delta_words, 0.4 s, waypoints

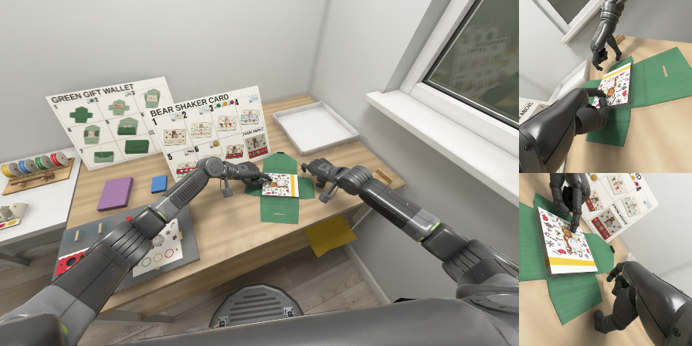R 210 612 470, 0 95 33, -62 -25 74, 41, tips 14 9 117, 15 86 118, 6 44 74, -10 40 66, -21 39 59. L -16 625 444, 23 97 11, -88 25 -39, 0, tips 32 -78 95, 29 -110 121, 5 -40 64, -10 -37 58, -22 -37 54. Base. Head -7 50. Camera 1429, 0 78 63, 100 0 0

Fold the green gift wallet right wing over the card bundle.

R left 12 down 4 away 5 tipaway 0 open 1t502499501i500500500m500499499r500500499l500500500 L left 2 down 14 near 3 tipnear 1 tipleft 2t500500500i499512504m500500500r500500500l500500500 B500500500
